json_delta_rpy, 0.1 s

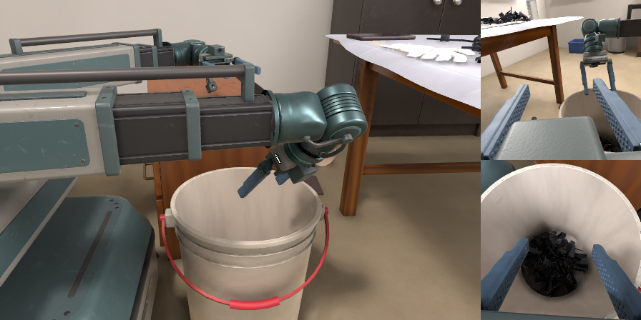R 515 51 351, -33 57 -75, 86 51 0, 80. L 492 326 513, 50 -86 -7, -86 -50 -1, 80. Camera 421 -560 676, 7 91 -41, 100 -8 1

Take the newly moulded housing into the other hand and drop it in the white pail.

{"done": true}
